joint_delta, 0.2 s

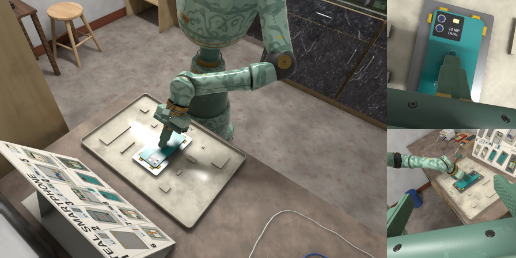R joints 50 45 -34 118 -88 70 -47, 406 -69 435, 4 95 -30, 99 -7 -10, 110. L joints 10 51 -31 100 40 -72 -102, 450 408 43, 49 20 -85, 38 -93 -1, 0. Torso joints 452. Camera 662 891 748, -36 -53 -77, -86 50 6

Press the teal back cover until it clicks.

R500499499499500500499500 L500506508512515487500501
